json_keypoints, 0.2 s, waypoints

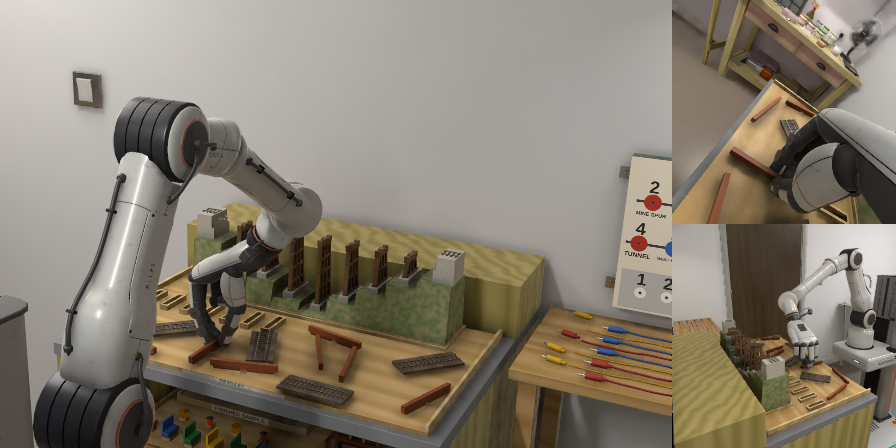R 561 161 892, 0 0 -100, 0 100 0, 2, tips 21 55 176, 34 78 178, 9 79 178, -14 57 90, -30 56 81. Base. Camera -714 -717 1597, 85 43 -30, 46 -89 3
{"arm": {"points": [561.2, 161.3, 1012.0, 560.6, 150.1, 892.0, 560.7, 172.6, 892.0], "thumb": [21.4, 54.6, 176.3], "index": [34.1, 78.0, 178.4], "middle": [8.7, 78.8, 178.0], "ring": [-13.7, 57.2, 89.9], "little": [-29.9, 55.7, 81.1]}, "base": [0.0, 0.0, 0.000]}

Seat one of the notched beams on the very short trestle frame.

{"arm": {"points": [561.2, 161.4, 1012.1, 560.7, 151.5, 892.1, 560.7, 171.5, 892.1], "thumb": [23.5, 74.3, 169.3], "index": [32.0, 67.1, 174.5], "middle": [7.8, 69.1, 173.3], "ring": [-13.7, 57.2, 85.9], "little": [-29.0, 56.6, 78.1]}, "base": [0.0, -0.1, 0.000]}
